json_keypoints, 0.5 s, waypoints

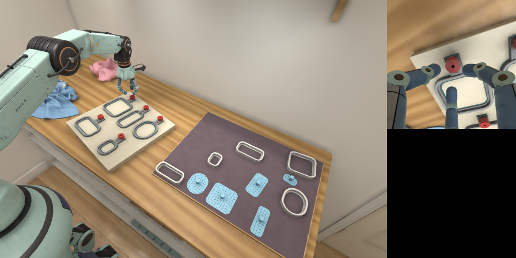R 661 203 907, 0 1 -100, -87 -50 0, 37, tips 0 -26 147, 23 14 146, -23 14 147. Base. Camera 78 -535 1551, 60 34 -72, 53 -85 4
{"arm": {"points": [660.9, 201.3, 1026.9, 685.3, 216.8, 907.0, 636.0, 188.4, 906.8], "thumb": [0.0, -26.4, 146.8], "index": [22.8, 13.6, 146.2], "middle": [-22.7, 13.6, 146.8]}, "base": [0.0, 0.0, 0.000]}

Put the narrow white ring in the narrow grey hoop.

{"arm": {"points": [661.1, 201.3, 1026.7, 731.0, 243.1, 907.0, 590.5, 162.1, 906.5], "thumb": [0.0, -80.2, 146.9], "index": [70.9, 40.7, 146.5], "middle": [-70.6, 40.7, 146.8]}, "base": [0.0, 0.1, 0.000]}
